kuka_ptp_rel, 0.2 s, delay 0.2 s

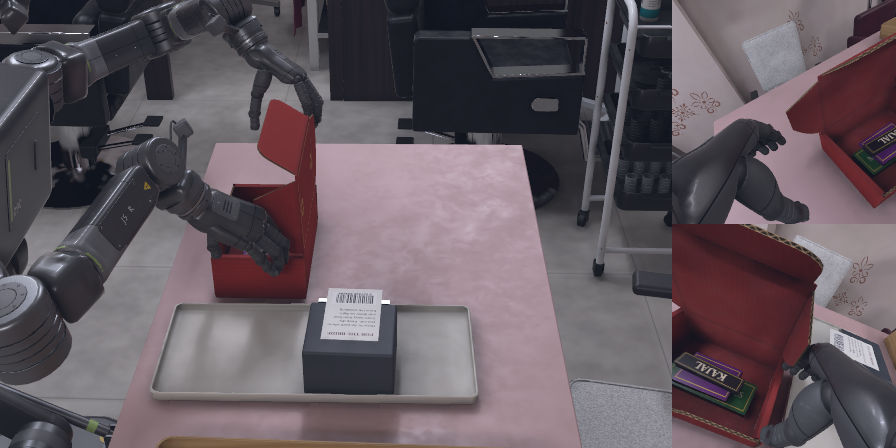R joints 102 51 -80 127 66 -76 86, 470 -111 88, 0 31 -95, 100 -4 -1, 78, tips 15 1 124, 20 94 126, 4 94 125, -12 94 122, -27 94 107. L joints 91 63 -57 118 82 -75 51, 488 205 141, -1 -31 -95, -99 15 -4, 82, tips 15 2 125, 21 -95 126, 4 -95 125, -12 -96 122, -28 -95 107. Torso joints 184. Base. Camera 710 -1306 908, -8 84 -54, 100 7 -3

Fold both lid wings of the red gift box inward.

R: GRIP(80.1)
L: PTP_REL {A1 -0.85, A2 -2.80, A3 1.05, A4 -6.63, A5 3.11, A6 1.68, A7 -5.80}
L: GRIP(81.5)
